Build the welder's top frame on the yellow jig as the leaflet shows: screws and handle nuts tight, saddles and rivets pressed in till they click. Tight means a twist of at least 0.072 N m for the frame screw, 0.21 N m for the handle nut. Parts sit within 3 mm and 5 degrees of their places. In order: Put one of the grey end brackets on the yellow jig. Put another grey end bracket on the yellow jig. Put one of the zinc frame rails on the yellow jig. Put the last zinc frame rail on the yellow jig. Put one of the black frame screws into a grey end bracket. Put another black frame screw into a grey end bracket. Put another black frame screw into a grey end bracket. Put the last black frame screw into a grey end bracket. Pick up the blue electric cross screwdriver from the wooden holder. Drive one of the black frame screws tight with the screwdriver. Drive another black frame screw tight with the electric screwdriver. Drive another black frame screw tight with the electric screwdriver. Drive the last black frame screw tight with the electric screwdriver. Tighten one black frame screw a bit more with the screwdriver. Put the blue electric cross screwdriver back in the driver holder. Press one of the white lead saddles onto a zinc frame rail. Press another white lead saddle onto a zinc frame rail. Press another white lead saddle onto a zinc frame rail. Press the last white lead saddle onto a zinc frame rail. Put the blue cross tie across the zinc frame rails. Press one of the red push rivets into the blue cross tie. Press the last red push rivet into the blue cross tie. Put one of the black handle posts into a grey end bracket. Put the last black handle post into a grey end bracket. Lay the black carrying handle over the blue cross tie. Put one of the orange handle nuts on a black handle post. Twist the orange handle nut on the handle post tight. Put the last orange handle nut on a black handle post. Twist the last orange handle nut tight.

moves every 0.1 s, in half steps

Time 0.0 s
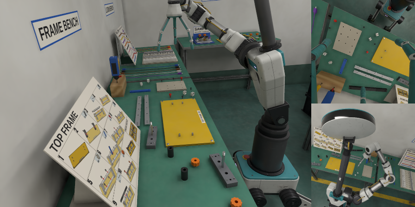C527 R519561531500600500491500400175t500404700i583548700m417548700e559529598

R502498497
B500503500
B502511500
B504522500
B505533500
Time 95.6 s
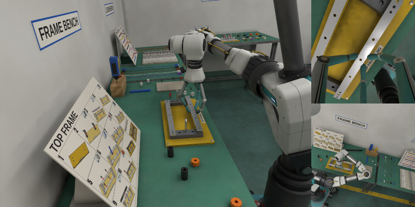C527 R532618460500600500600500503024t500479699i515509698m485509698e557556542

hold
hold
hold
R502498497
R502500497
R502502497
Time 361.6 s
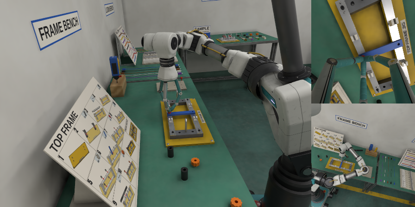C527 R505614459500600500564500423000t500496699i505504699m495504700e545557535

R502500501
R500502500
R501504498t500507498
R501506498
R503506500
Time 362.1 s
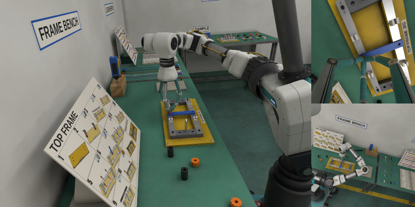C527 R505614459500600499564500423000t500496699i505504699m495504699e545557535

R503508500
R502508501
R502510501
R502512501
R503514500
R503516500
hold
R502518501
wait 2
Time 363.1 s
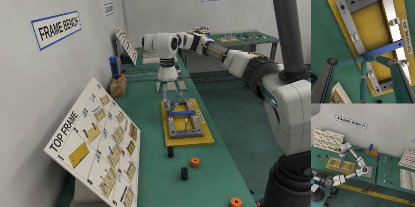C527 R504614459499600499564500423000t500497699i505504698m495505699e545557535

R503512500
R503508500
R503502500
R503498500
hold
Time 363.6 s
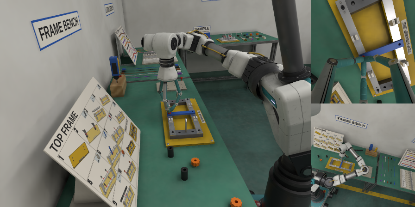C527 R504614459500600499564500423000t500497699i505504699m495505699e545557535

R503498500
hold
R503498500
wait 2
Rt500501498i497497498m505496497
Rt500493500i504501500m497500499
Rt500487501i509504501m491504500
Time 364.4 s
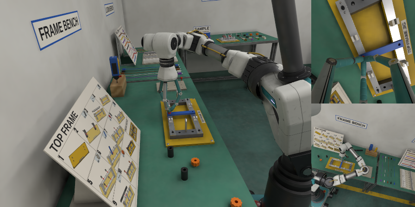C527 R505614459500600500564500423000t500494698i506504698m495504699e545557535

Rt500488501i509505501m490505501
Rm493504501
Rt500498500
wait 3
R502500497
R502504497
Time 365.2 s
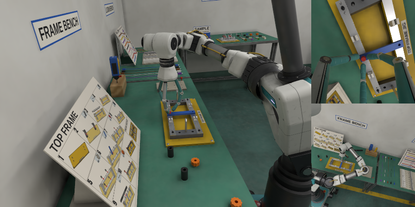C527 R505614459500600500564500423022t500482700i515509699m485509700e545557535

R502506497
R502508497
R502508497
R502506497
R502504497
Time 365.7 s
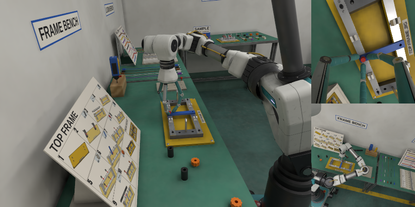C527 R505616459500600500564500423022t500482700i515509699m485509700e545558535

hold
hold
hold
Rt500505500i496498500m505497500
hold
Rt500505500m505497500
